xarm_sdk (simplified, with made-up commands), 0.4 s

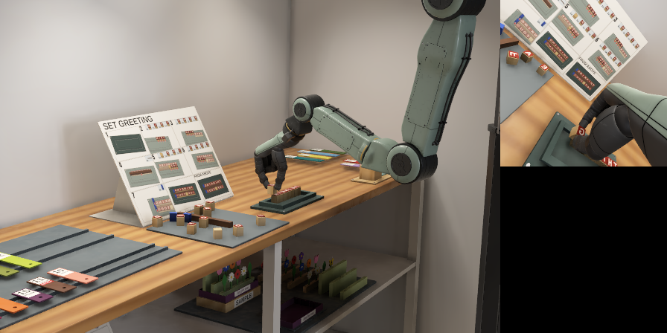R 465 -375 921, -8 -12 -99, 79 -61 1, 6, tips 19 39 149, 21 73 150, 8 53 78, -13 51 69. Base. Camera 586 1801 1419, -3 -98 -20, -100 2 1
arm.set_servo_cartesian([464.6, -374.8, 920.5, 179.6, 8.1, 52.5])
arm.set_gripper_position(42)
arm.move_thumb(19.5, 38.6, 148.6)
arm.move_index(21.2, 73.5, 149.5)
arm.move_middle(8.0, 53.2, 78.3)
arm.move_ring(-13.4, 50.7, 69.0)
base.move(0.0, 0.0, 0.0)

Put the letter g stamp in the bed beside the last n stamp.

arm.set_servo_cartesian([463.8, -376.4, 907.5, 179.6, 8.2, 52.0])
arm.set_gripper_position(0)
arm.move_thumb(20.1, 44.2, 147.0)
arm.move_index(21.9, 68.2, 148.1)
arm.move_middle(7.9, 53.2, 78.9)
arm.move_ring(-13.4, 50.7, 68.9)
base.move(0.1, 0.0, 0.0)
